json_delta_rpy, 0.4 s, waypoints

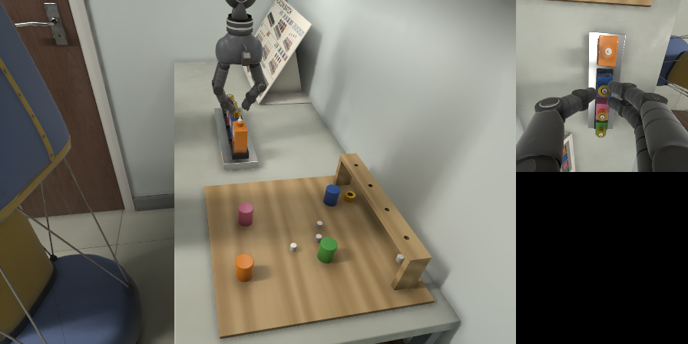R 635 199 132, 0 0 -100, -96 -27 0, 17, tips 0 -20 176, 15 19 178, -15 20 178. Base. Camera 739 -586 531, -4 78 -62, 99 9 5

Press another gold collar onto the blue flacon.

{"arm": {"position": {"x": -0.2, "y": -0.3, "z": 0.0}, "grip": 0.06, "thumb": {"thumb_x": 0.0, "thumb_y": 5.1, "thumb_z": 0.0}, "index": {"index_x": 0.0, "index_y": -5.1, "index_z": 0.2}, "middle": {"middle_x": 0.0, "middle_y": -4.0, "middle_z": 0.0}}}
